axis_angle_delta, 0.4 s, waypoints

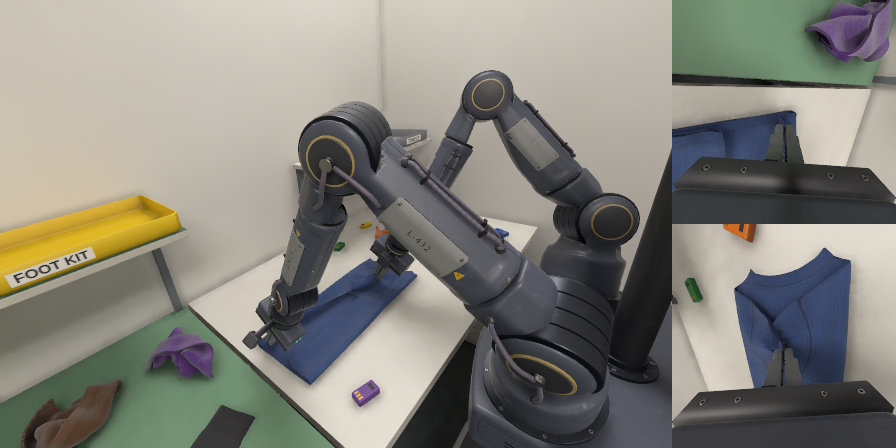R 502 -44 46, 49 0 -87, -87 0 -49, 3. L 564 306 37, 57 0 -82, 82 0 57, 2. Base. Camera 40 578 563, 65 -65 -41, -73 -67 -9

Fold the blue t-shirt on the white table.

right position: -0.2 0.0 -0.5; rotation: 0.77 -0.58 -0.27 0.2; gripper: 0.0
left position: -0.1 0.1 -0.2; rotation: -0.33 -0.93 0.15 0.6; gripper: 0.0
base: 0.0 0.0 0.0
